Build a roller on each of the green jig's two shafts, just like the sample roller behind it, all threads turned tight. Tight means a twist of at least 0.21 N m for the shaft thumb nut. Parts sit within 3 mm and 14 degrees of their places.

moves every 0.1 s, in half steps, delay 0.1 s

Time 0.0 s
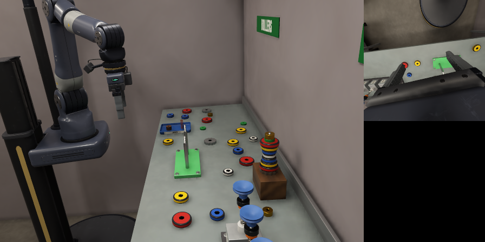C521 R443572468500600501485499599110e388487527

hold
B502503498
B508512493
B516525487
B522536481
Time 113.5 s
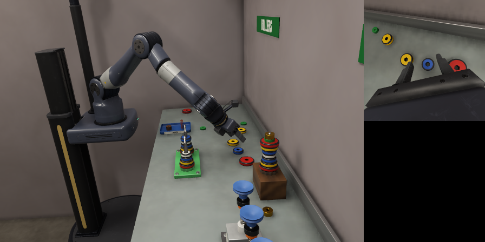C521 R545629521555577534552501415062e461528540

R504504500
hold
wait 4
R496498502
hold
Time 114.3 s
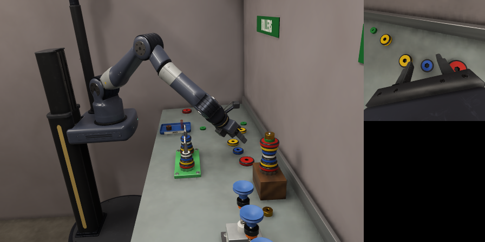C521 R546630521555576534552500415062e462529540

hold
hold
R498520502500498500500
R498540504500496500500
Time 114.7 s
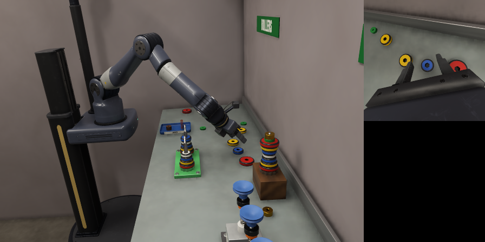C521 R545630521555576534552500415062e462529540

R500548502
R500544502
R498536502
R498526502
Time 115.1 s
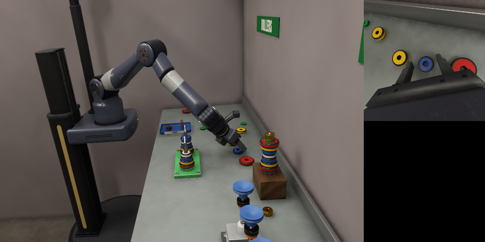C521 R545640522554577535553500415062e464535538

R498512500
R498502500
hold
R498498502498500500475
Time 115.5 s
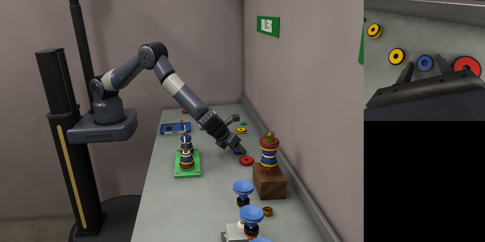C521 R545643522554577535553500415062e465538537

hold
R500500500
hold
hold
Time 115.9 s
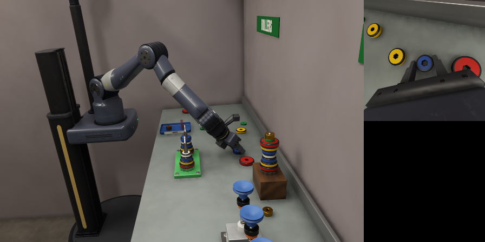C521 R545643522554577534553500415044e465538537

hold
R498500502500500500492
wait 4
R496478500
R490456495
R471440485500504500500
R452436476500506500500
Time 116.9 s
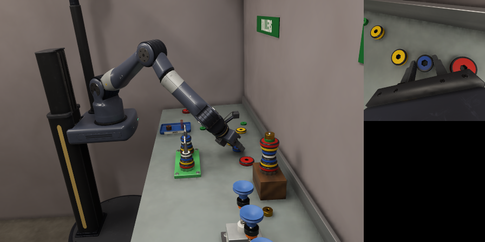C521 R545639521554577534553500415044e464534538

R443432469500508500500
R439430466502508500500
R435430466500508500500
R433434464500508500500
